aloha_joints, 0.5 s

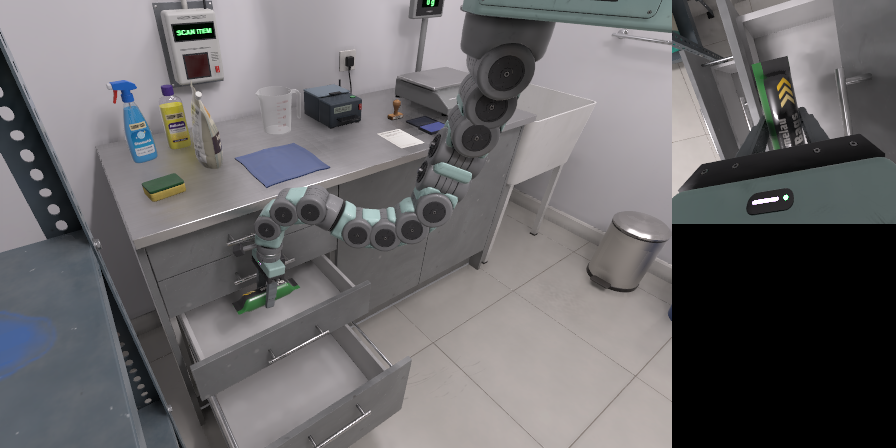R joints -29 6 -6 25 -6 -36 -40, 513 300 650, 6 14 -99, 94 -35 1, 50. Torso joints 231. Base. Camera -95 810 1457, 47 -66 -58, -81 -59 2
[-0.500, 0.102, -0.099, 0.428, -0.105, -0.632, -0.706, 0.45, 0.231, 0.000, 0.000, 0.000]

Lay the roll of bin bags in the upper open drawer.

[-0.441, 0.080, -0.081, 0.404, -0.050, -0.580, -0.764, 0.35, 0.231, 0.000, 0.000, 0.000]
